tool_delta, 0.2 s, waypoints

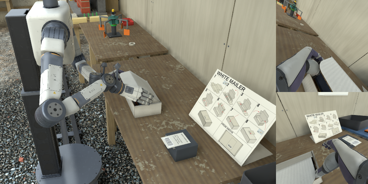R 24 727 1165, 38 72 57, 89 -13 -44, 96, tips 14 -12 123, 21 106 124, 3 107 125, -13 107 121, -29 105 102. L -48 762 1427, 95 31 -2, -4 6 -100, 0, tips 17 -40 124, 20 -53 125, 4 -51 125, -12 -47 121, -27 -49 110. Base. Camera 883, 0 52 86, 100 -1 0

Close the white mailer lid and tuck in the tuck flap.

R528508491520475483500t502500500i500500500m500500500r500500500l500500500 L498502502499499500501t491472485i500519491m501508495r501502499l499500500 B500500500
